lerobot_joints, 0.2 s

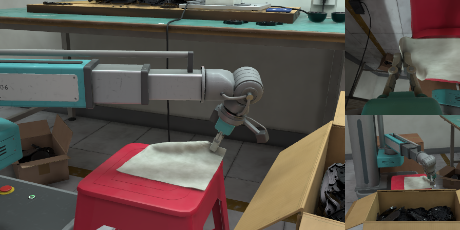R joints 70 102 102 19 -107 26, 320 -567 478, 19 38 -90, -98 9 -16, 2. Torso joints 155. Camera -539 -773 863, 88 33 -33, 36 -93 1
{"j1.pos": 70.0, "j2.pos": 101.6, "j3.pos": 101.6, "j4.pos": 18.7, "j5.pos": -107.3, "j6.pos": 26.4, "grip.pos": 2, "t1.pos": 154.8}

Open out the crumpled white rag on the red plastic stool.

{"j1.pos": 66.5, "j2.pos": 112.1, "j3.pos": 112.1, "j4.pos": 7.9, "j5.pos": -112.5, "j6.pos": 27.2, "grip.pos": 0, "t1.pos": 154.8}
